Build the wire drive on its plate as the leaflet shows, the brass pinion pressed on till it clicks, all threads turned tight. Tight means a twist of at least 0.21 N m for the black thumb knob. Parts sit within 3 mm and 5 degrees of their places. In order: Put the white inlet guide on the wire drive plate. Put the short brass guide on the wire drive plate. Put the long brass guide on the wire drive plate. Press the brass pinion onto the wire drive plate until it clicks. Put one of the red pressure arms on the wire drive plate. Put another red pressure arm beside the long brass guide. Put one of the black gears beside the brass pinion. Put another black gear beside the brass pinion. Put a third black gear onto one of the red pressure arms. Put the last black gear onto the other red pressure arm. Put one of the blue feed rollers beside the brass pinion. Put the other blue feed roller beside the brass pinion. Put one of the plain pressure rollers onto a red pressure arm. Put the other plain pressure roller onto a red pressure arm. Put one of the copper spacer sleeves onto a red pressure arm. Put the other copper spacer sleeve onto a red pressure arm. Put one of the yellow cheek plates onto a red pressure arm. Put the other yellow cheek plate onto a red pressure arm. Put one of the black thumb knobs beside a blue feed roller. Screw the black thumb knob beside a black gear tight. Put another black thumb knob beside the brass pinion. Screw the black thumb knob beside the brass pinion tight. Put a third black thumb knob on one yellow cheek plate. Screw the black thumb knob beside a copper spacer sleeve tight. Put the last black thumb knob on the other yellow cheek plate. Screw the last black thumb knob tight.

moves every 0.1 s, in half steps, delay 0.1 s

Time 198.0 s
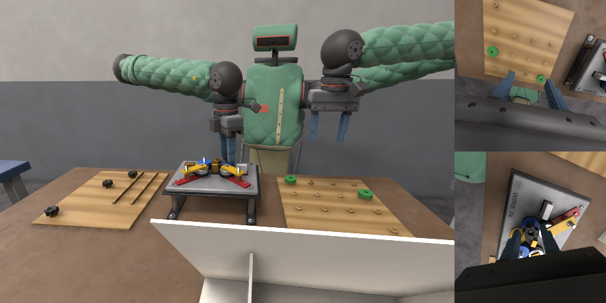C522 R500564394501600499553498415038e405503479 L566548386500600500400500509060e685485431

R499498503497388503500e502526488
R499498503497388503500
R501496502498390501500e504524488
R501498502500390500500
R501496502498404501462e504524488
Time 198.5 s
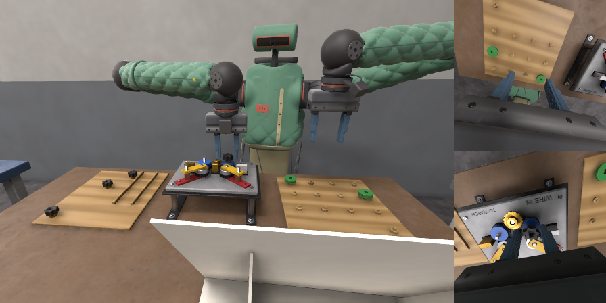C522 R500564394501600499599499514038e404510477 L566548386500600500400500509060e685485431

R499498503498446501500
R499498503498482501500
hold
R499498503
hold
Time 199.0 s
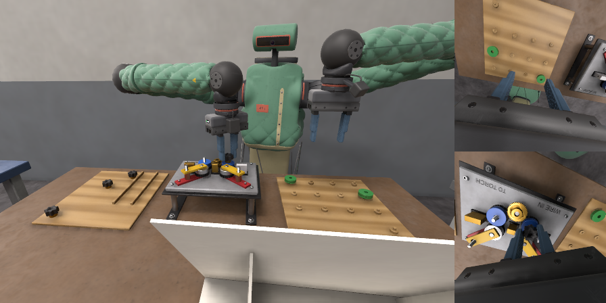C522 R500564394501600498588500547028e403511477 L566548386500600500400500509060e685485431

hold
hold
R499498503502548499500e508496493
R499498503502594499500
R499498503502612499500e509488494
R499498503501612497500
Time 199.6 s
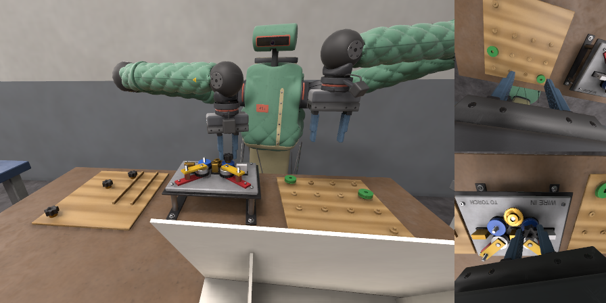C522 R500564394501600498600499494028e404508477 L566548386500600500400500509060e685485431

R496498501501614497500e507486497
R496498501501612497500
R496498501501612497500e507486497
R496498501501616497500
R497498503501616497500e506482500
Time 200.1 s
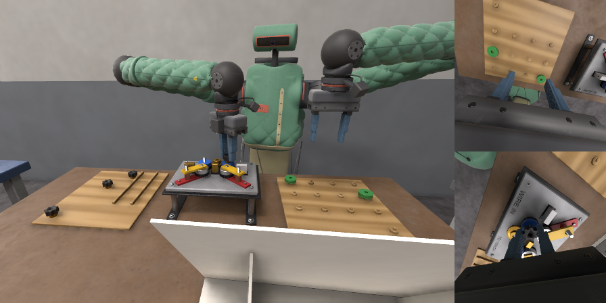C522 R501564394501600499553499416028e405504478 L566548386500600500400500509060e685485431

R497498503499614498500
R495498504500614500500e510480498
R495498504501614497500
R495498504501616497500e510480498
R495498504502614499500
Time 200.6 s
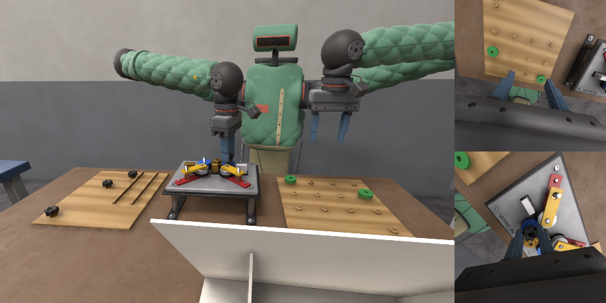C522 R501564394502600498443499418027e406496480 L566548386500600500400500509060e685485431

R496498506504614499500e515478494
R496498506503616497500
R498498505501612497500e516478496
R498498505503614497500
R498498505503612497500e517476495
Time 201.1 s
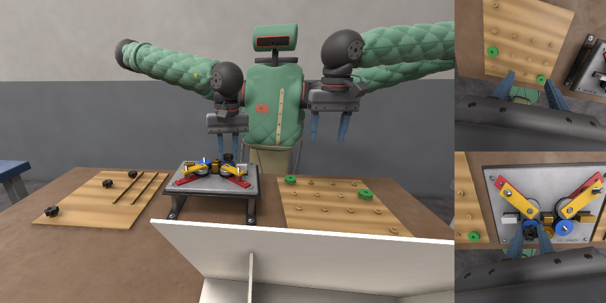C522 R500564394501600498401501510027e409489481 L566548386500600500400500509060e685486431

R498498505503612497500
R498498505501614497500e516474498
R498498505501614497500
R498498505501614497500e520474496
R498498505500606496500
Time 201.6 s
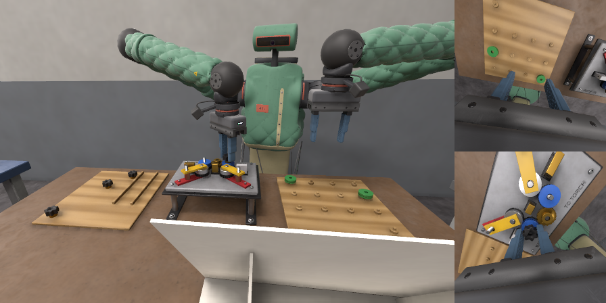C522 R500564394501600499458501591029e413479483 L566548386500600500400500509060e685485431

R497498503499570498500e516484496
hold
R498496505500506500500
hold
R499498503500500500500
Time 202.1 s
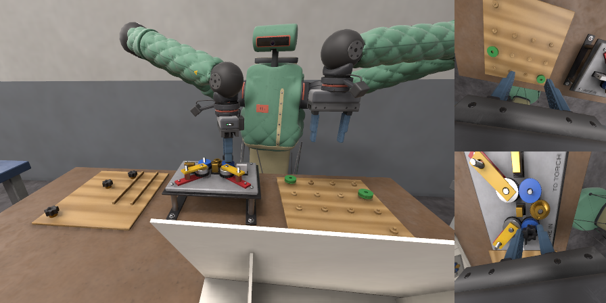C522 R500564394501600499487501599027e415476483 L566548386500600500400500509060e685486431

hold
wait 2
R499498503500500500510
R499498503500500500507
hold
hold
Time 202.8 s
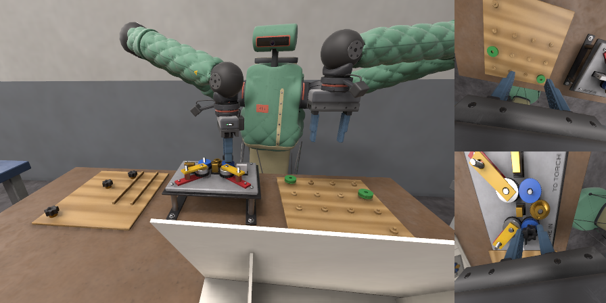C522 R500564394501600499487501599031e415476483 L566548386500600500400500509060e685486431

R499494503500500500505
R495476504499498498500
R490456506499492498500
R461458515500470500500
R426476525500442500500e449532535
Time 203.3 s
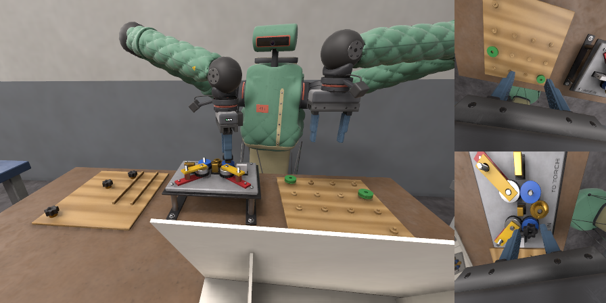C522 R499559394501600499485502599039e413476485 L566548386500600500400500509060e685486431

R398492530500420500500e430548551
R384500533498410501500e426556557
R383506535498406501500e428560558
R385506535500406500500e435558560
R385510535501406502500e442560559
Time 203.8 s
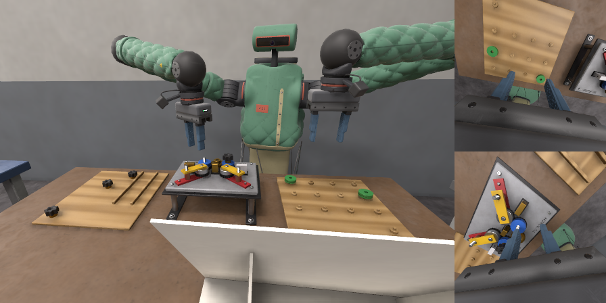C522 R474558401502600498424503565039e395486502 L566548386500600500400500509060e685485431

R388514533499408503500e451556556
R389518535501408502500e456554556
R387522534501406502500e458554557
R392526532499408503500e465550553
R394532531499408503500e469550551
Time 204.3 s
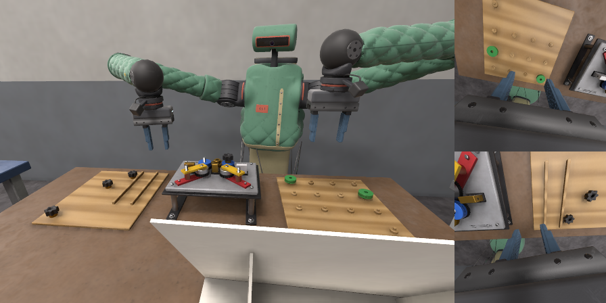C522 R443562410502600500401502484039e380501521 L566548386500600500400500509060e685486431

R404540529499412503500e475548544
R416548527499418503500e482540535
R437552520499430503500
R463548510499446503500
R487530505499468503500
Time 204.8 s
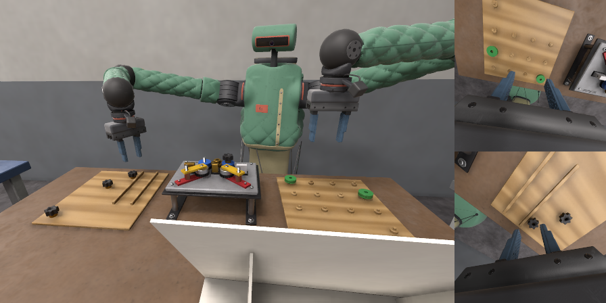C522 R417576418501600500446500416039e372515537 L566548387500600500400500509060e685486431

hold
hold
R503496501
hold
hold
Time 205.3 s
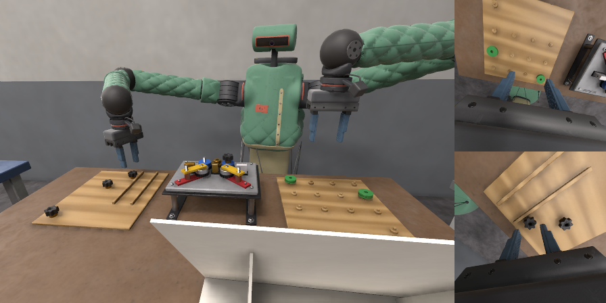C522 R416579418500600500453500411039e372515537 L566548386500600500400500509060e685486431

R506496500
hold
hold
hold
R501520504
